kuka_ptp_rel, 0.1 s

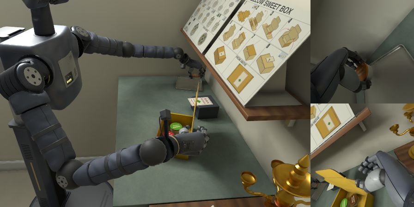R joints 31 21 6 93 73 -71 36, 626 -194 224, 7 95 -31, 100 -8 -1, 24, tips 15 27 125, 21 66 125, 4 66 125, -12 67 121, -28 69 109. L joints 53 51 -43 49 49 -38 -2, 690 602 52, 17 28 -94, -97 -10 -20, 49, tips 16 -15 124, 21 -77 125, 4 -80 125, -13 -74 121, -27 -76 109. Torso joints 722. Base. Camera 546 -841 717, -7 85 -53, 99 11 4

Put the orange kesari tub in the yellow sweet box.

R: GRIP(24.2)
L: PTP_REL {A1 0.11, A2 0.06, A3 0.05, A4 0.02, A5 0.09, A6 -0.15, A7 -0.13}
L: GRIP(34.2)
